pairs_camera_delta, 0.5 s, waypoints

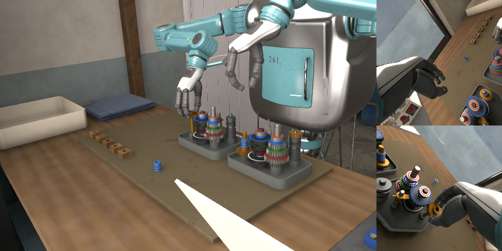R 8 -43 1029, 6 94 35, -63 30 -71, 33, tips 16 21 125, 24 69 126, 7 68 125. L 130 -96 747, 6 94 34, 95 -16 28, 16, tips 15 -31 124, 24 -62 125, 6 -62 125. Base. Camera 1227, -6 -94 -34

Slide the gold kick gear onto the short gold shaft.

R: position x=+2 y=+24 z=+9 grip=-15 thumb thumb_x=+2 thumb_y=+15 thumb_z=-3 index index_x=-1 index_y=-8 index_z=-2 middle middle_x=+0 middle_y=-7 middle_z=-2 | L: position x=+0 y=+0 z=+0 grip=+1 thumb thumb_x=+0 thumb_y=+0 thumb_z=+0 index index_x=+0 index_y=+0 index_z=+0 middle middle_x=+0 middle_y=+0 middle_z=+0 | base forward=+0 left=+0 turn_left=+0.0
